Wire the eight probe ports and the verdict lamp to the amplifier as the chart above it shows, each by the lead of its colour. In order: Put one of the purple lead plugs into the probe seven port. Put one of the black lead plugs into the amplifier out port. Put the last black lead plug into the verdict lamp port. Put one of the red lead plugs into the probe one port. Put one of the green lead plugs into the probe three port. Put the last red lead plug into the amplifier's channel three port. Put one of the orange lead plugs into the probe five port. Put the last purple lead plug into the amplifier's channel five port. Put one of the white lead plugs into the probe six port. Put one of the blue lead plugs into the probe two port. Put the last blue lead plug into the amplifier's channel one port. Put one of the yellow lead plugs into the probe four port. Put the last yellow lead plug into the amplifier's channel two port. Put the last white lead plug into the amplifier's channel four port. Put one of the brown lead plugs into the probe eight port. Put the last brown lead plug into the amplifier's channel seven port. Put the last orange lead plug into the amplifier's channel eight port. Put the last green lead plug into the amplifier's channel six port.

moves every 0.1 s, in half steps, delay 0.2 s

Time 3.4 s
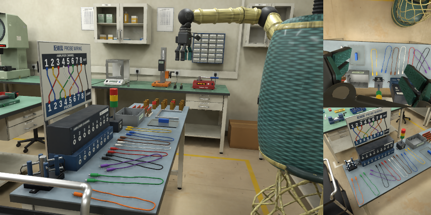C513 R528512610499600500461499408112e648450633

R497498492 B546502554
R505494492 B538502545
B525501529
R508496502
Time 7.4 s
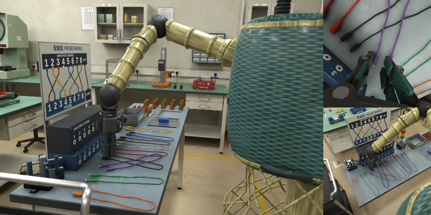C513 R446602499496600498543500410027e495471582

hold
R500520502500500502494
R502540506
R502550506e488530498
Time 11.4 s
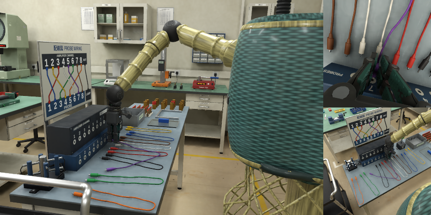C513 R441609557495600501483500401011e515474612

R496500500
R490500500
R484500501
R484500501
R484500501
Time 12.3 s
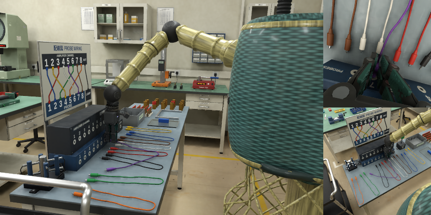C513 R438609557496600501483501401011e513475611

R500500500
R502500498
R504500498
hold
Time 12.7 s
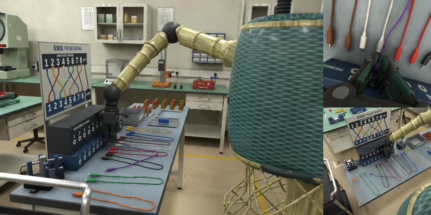C513 R438610557496600501483501401011e513475612

hold
R502498498
R500498498500500500515
hold
hold
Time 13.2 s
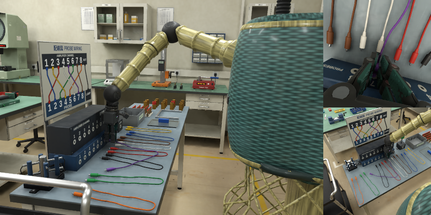C513 R438610557495600501483500401011e514475612

hold
R502498500
R504484498
R508466492
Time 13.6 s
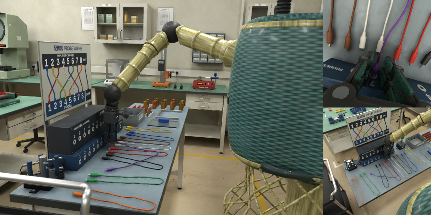C513 R438609557495600501483500401027e514475612

R515460466500502500500
R520466441500504500500e495474480
R520482423500506498500
R519496417500506498500
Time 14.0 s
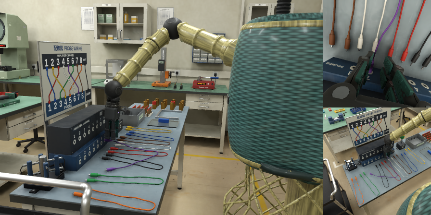C513 R440603552494600501482500402027e515470611

R519500415500506500500e467486453
R517498418498506500500
R514498436498504500500
R509500458
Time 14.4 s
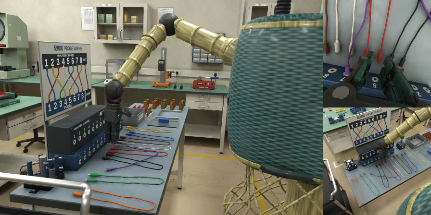C513 R444601534495600502477501403027e509466601

R505500478500502500500
R502500494
hold
hold
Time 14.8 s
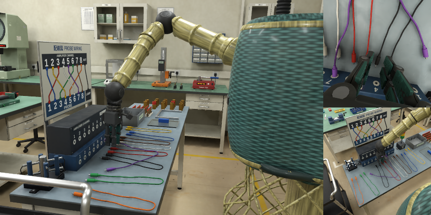C513 R446601526495600502475500403027e505464595

R500522494500500500494e490518500
R498544490
R498554492
R498550496
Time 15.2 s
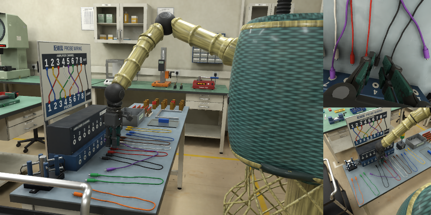C513 R446605525495600502475500403021e504466595

R502540498
R502530498e492522500
R500514500e498516506
Re500504502
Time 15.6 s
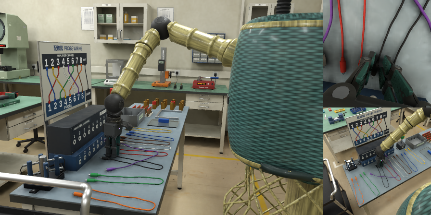C513 R446615525495600502475500403021e499472591

R500506500500500500490
R500506500500500500490
R500506500500500502490
R500504500500500502488
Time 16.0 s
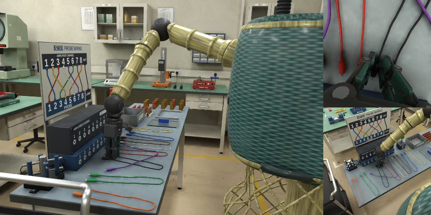C513 R446615525496600502475501403018e499474591

hold
hold
R500492500
R498468500
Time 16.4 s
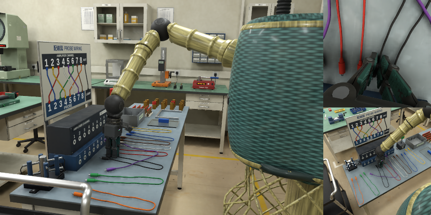C513 R446616525495600502475500403011e499473591

R498442510
R501428528500498500500e541462537
R502436556e552472558
R499454586500496498500e558484568
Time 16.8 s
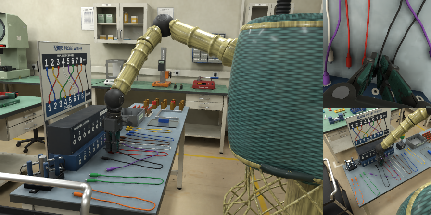C513 R446607526494600502475500403011e502469593

R499468600500496498500e562492572
R501472604500496498500e562498568
R501470604500496500500e562498562
R501472604502496500500e562500560
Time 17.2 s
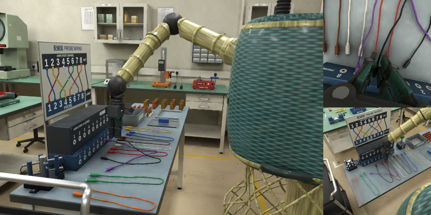C513 R446597546495600501478500402011e515465607

R497472604502494500500e560504554
R495472602e557506548
R489478582502498498500e541508535
R476486547502498500500e510506510
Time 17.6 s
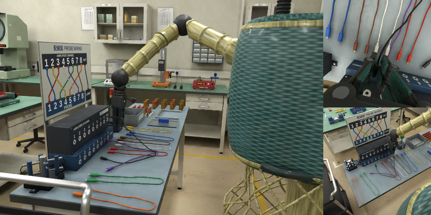C513 R446591569495600500482499402011e529465621

R473496519e492504496
R480498505
R490498504
hold
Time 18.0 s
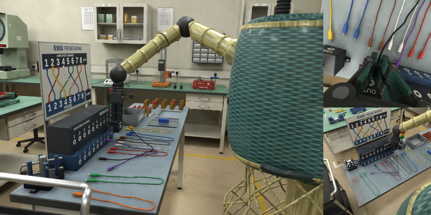C513 R442588579496600501483500401011e534466625

hold
hold
hold
hold
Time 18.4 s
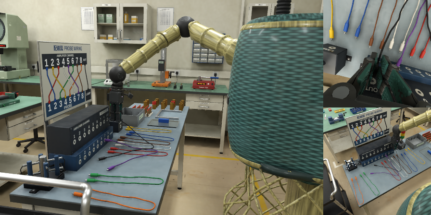C513 R441588579495600501483500401011e533466625

R498500498
R494500498
R490500500500498500500
R488500502
R486498502500500500500
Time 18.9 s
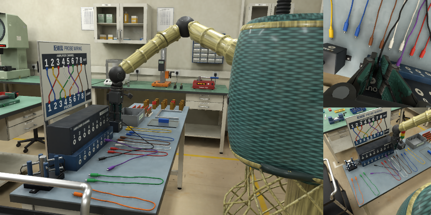C513 R440588579495600501483500401011e533466625

R484500502
R482500501
R482500501
R482500501
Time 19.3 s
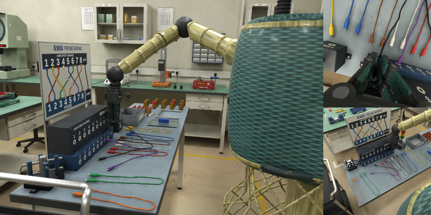C513 R438588579496600501484500401011e531467624

hold
R494500500
R500500498
R502500498
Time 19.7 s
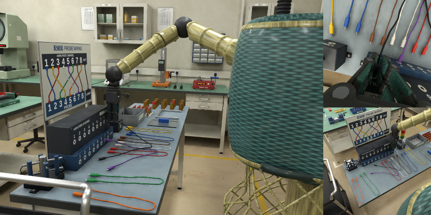C513 R437588580496600501483500401011e530467623

R504500498
hold
hold
R502498498
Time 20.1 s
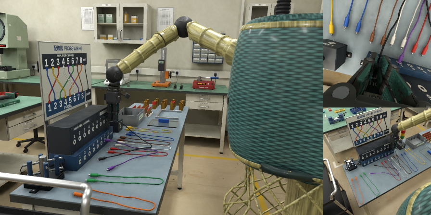C513 R437588580495600501483500401011e530467623

R500498498500500500515e500508504
hold
hold
hold
R500496498
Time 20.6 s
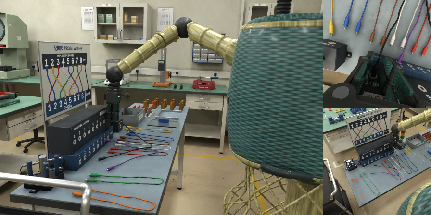C513 R437588580495600501483500401027e531468624

R508478494
R514462484500498500500
R513464458500486500500
R508476432500472500500e487488484
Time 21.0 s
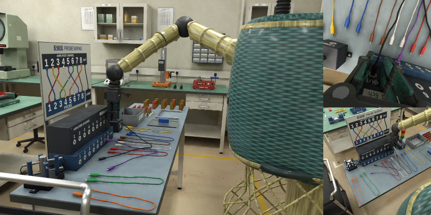C513 R438585579495600501484500401027e532466624

R503490414500466498500e473494475
R499498408500464498500e461498467
R499500406500464500500e459500465
R499498404500462500500e459500463
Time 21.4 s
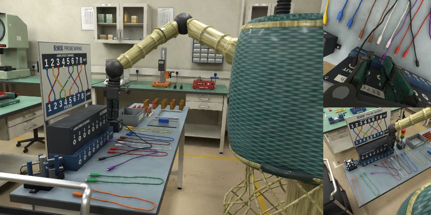C513 R439581563495600500505500400027e529463620

R499500406500462500500e457502461
R497500406498464500500e459502461
R497500406498464500500e459504459
R499502406498464502500e459506457
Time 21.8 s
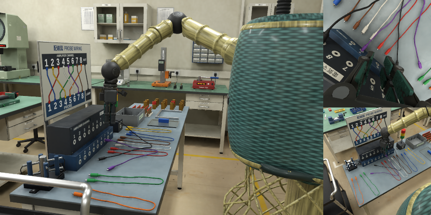C513 R439581543496600499533501406027e520463612

R501514414498466502500e459512459
R500530430500472500500e459520463
R499562458500484500500e461536473
R501586482498494500500e467546483
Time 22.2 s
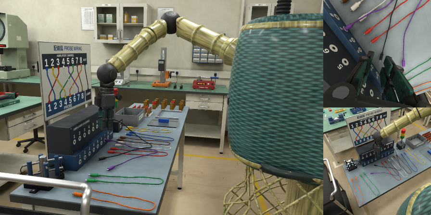C513 R438583523496600498556500417027e511464602

R500578496e474542489
R500554500e484530494
R502528500
hold
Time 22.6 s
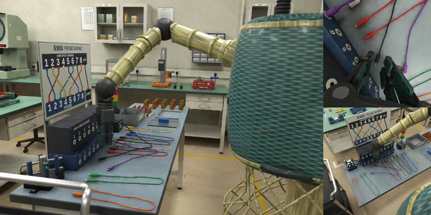C513 R438599519497600497561500420027e503472597

hold
hold
hold
R502522496500500500494
R504544494
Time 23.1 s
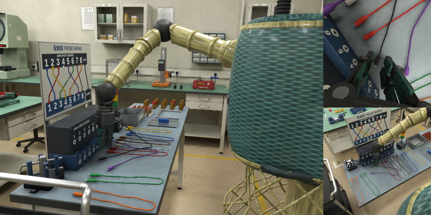C513 R438601519496600497560500420027e502474596

R504552494e482530489
R502548496e486532496
R504540498
R502528498
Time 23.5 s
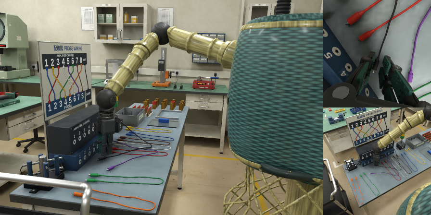C513 R439611518496600497560500420021e499478595

R500516498
hold
R500504500500500500480
hold
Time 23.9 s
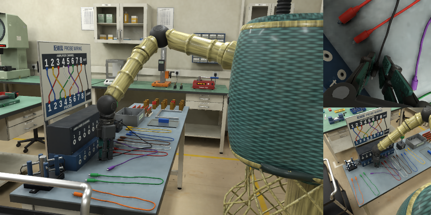C513 R439615518496600497560500420020e497482593

hold
hold
R502490498
R502468498
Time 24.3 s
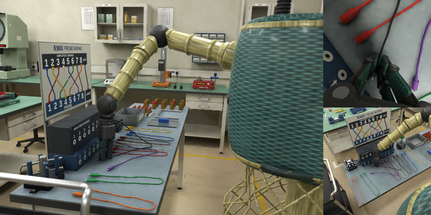C513 R439615518496600497560500420012e497482593

R504444504500504500500e521468519
R511428516500510500500e533458529
R523428531500518500500e543448535
R537440545500528500500e549450540
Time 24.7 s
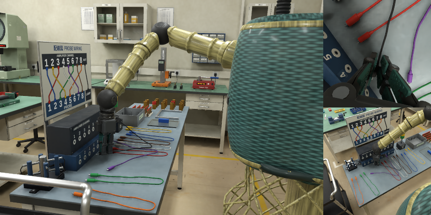C513 R440607519496600497558500419011e499478595

R544450555500534498500e555456546
R546456557500536498500e559460548
R546456559500538498500
R546456559500538498500
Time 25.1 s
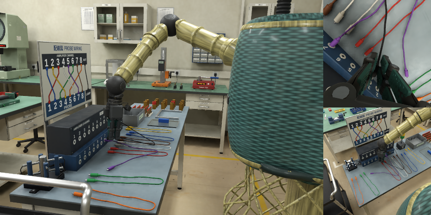C513 R448594530495600498539500408011e511467604

R548456560500536498500e567466544
R548458562502536498500e569472544
R546462565502538498500e573474544
R546464567500538498500e575478542
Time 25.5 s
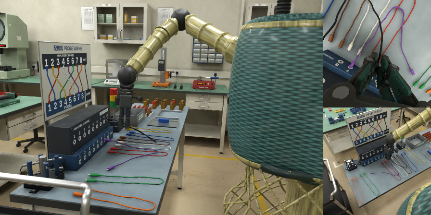C513 R459584543494600499512500401011e525458614

R548466572500532498500e581484547
R550466576502520498500e587492549
R549468582502512498500e594502553
R551472586e602512555
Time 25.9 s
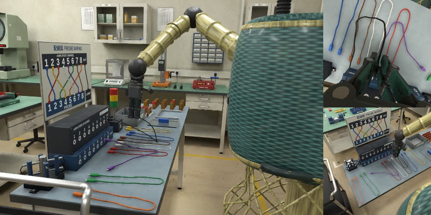C513 R469576558494600500486499401011e543454625

R551476590e606520553
R551478592e608528551
R549480592e609536547
R549482594e611546543
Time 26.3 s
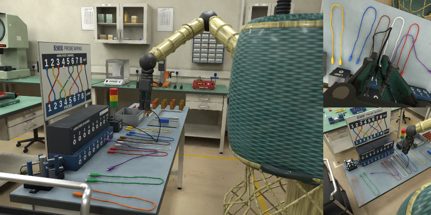C513 R481570577495600500483499401011e567456638

R549484594e609554539
R547482596e609564535
R541490597e597574529
R531504599504500498500e581580525
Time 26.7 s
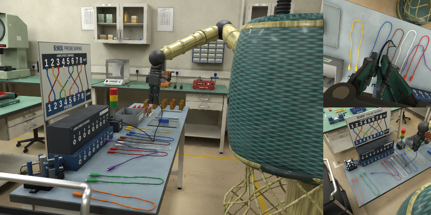C513 R492567598495600499483498401011e592467648

R503526588e536550513
R470552567
R447562538
R438560510
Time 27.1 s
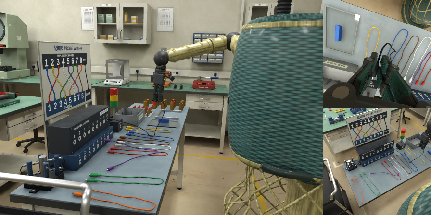C513 R496570617495600500483499401011e609483654

R436556494
R430558486e400484483
R426564484e397496481
R422570486e393504477
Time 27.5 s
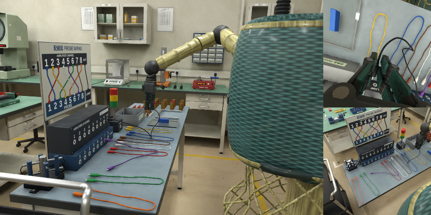C513 R482583620496600501483500401011e590474650

R422570490e395514475
R424572492
R426566492
R442550492
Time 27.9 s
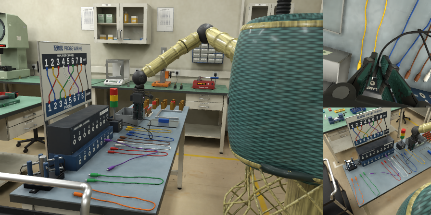C513 R465598617497600501483500402011e566474645

R462534497
R478518501
R488510502
R494506500
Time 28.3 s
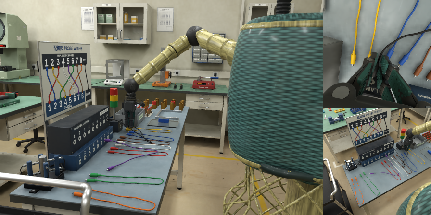C513 R454608616496600501483500401011e549478639

hold
hold
R500498500
hold
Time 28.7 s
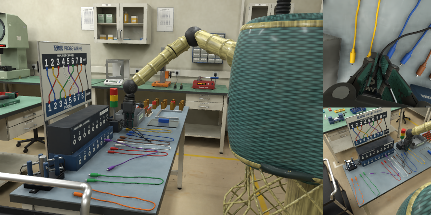C513 R453609617495600501483500401011e548479639

hold
R496500500e504508504
R492500500e498510502
R490500500e494504498
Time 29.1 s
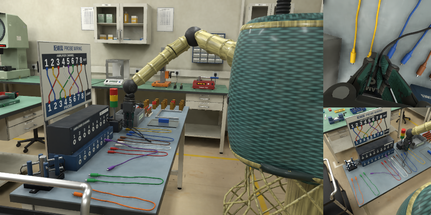C513 R453609617495600501483500401011e548479639

R486498500e490502496
R486498502e490502496
R484498501
R484500502
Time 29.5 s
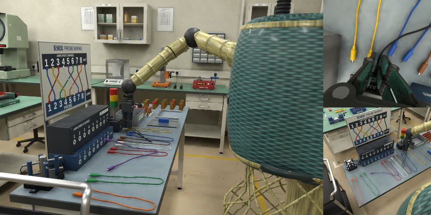C513 R451610617496600501483500401011e547480639

R484500502
R484500504
hold
R496498500
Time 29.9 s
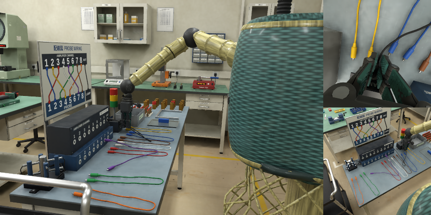C513 R449610618496600501483500401011e545481638

R502498500
R504498498
R506498498
hold
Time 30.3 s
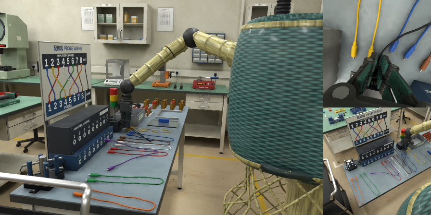C513 R448610618496600501483500401011e544480638

hold
R502498498
R500498498500500500515
hold
hold
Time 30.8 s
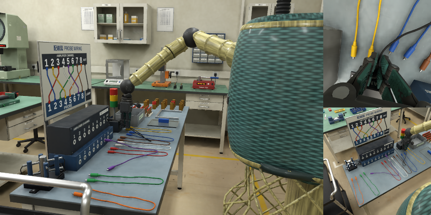C513 R448610618495600501483500401012e545480638

hold
R500496500
R502476498
R502452498
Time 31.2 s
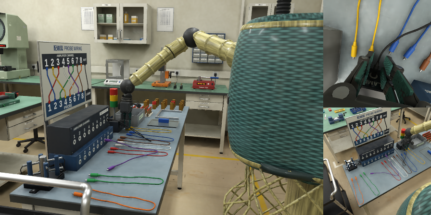C513 R449610618495600501483500401027e545480638

R504426498e532472507
R504410496e538466507
R504406494e534464503
R503412484e526464499
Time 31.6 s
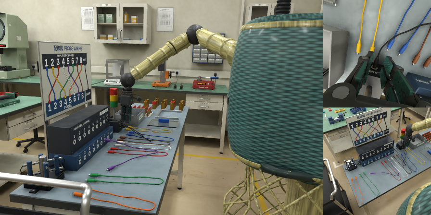C513 R449597618495600501483500401027e549476639

R500440450500498498500e504468490
R497468414500496498500e477470477
R495490396e463474471
R495496392500498500500e457476467
